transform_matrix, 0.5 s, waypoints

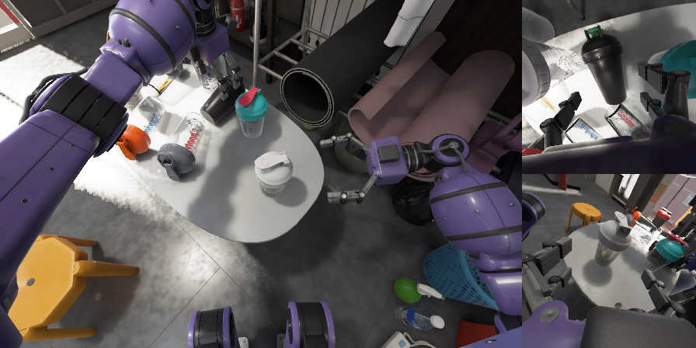R 508 -177 555, 8 95 -31, 99 -2 17, 127. L 833 95 570, 12 -1 -99, -69 -72 -8, 106. Camera 258 -4 1025, 47 -3 -88, -7 -100 0
right matrix: -0.153 0.985 0.076 0.508 0.318 -0.024 0.948 -0.177 0.936 0.170 -0.310 0.555; gripper: 0.127
left matrix: 0.714 -0.689 0.125 0.833 -0.693 -0.721 -0.014 0.095 0.100 -0.077 -0.992 0.570; gripper: 0.106

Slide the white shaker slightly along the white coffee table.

right matrix: -0.152 0.985 0.080 0.521 0.323 -0.027 0.946 -0.082 0.934 0.170 -0.314 0.510
left matrix: 0.714 -0.689 0.125 0.833 -0.693 -0.721 -0.015 0.095 0.100 -0.076 -0.992 0.570
